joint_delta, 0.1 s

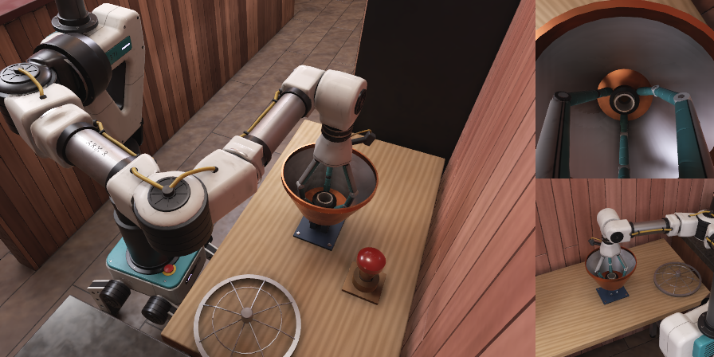R joints 90 24 -83 103 87 -96 161, 576 1 96, 0 0 -100, 15 -99 0, 53, tips 0 -33 198, 28 17 199, -30 16 199. Torso joints 293. Camera 665 -624 793, -25 66 -71, 94 35 0

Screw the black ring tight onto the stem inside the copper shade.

R505500493498504505171504t500497500i502501500m498502500
